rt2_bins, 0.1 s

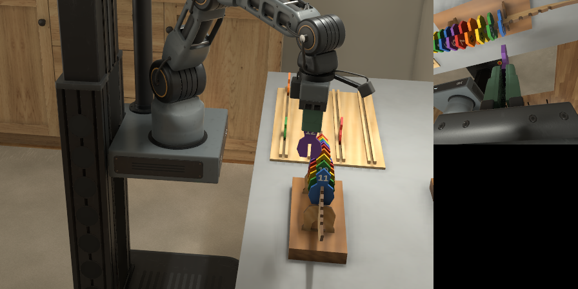R 386 -376 276, 0 0 -100, -11 -99 0, 6. Base. Camera 299 -1675 888, -7 89 -46, 100 9 2

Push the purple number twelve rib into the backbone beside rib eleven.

0 128 123 127 127 128 133 254 128 128 128
